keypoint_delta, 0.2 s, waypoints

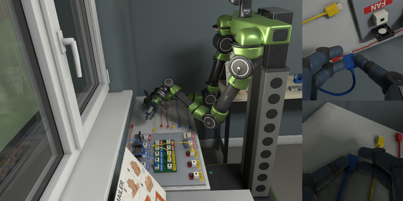R -84 852 1734, -9 51 86, 90 -33 29, 13, tips 0 -15 142, 12 17 145, -12 15 144. L -77 769 1354, -50 86 -9, -37 -31 -88, 12, tips 0 10 145, 12 -23 147, -12 -17 146. Base. Camera 877, -3 44 90, 100 8 0

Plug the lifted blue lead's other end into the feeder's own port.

R500509503496502499504499502t500493503i500504502m500505502 L500500500504504510495496489t500484493i500499500m500523490 B500500500
